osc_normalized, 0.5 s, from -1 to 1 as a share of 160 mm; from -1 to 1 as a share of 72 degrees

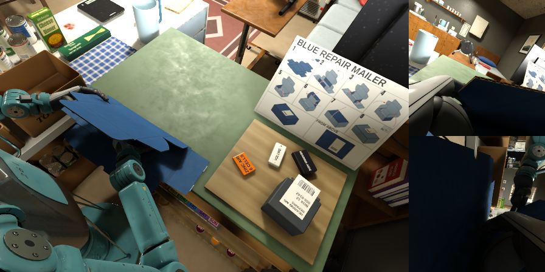R 406 -36 15, 79 10 -60, -8 100 5, 96, tips 15 -13 123, 22 105 124, 4 106 125. L 386 114 79, 26 -91 -32, -96 -27 -1, 67, tips 15 -6 125, 22 -88 125, 3 -89 125. Base. Camera 191 -399 720, 45 23 -86, 59 -81 9

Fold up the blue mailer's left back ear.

[0.000, 0.000, 0.000, 0.000, 0.000, 0.000, -0.85, -0.001, 0.007, 0.002, 0.000, 0.000, 0.000, 0.000, 0.000, 0.000, 0.180, -0.013, 0.133, -0.039, 0.169, 0.046, -0.29, 0.000, 0.000, 0.000, 0.000, 0.000, 0.000, 0.000, 0.006, 0.000, 0.000, 0.000, 0.000]
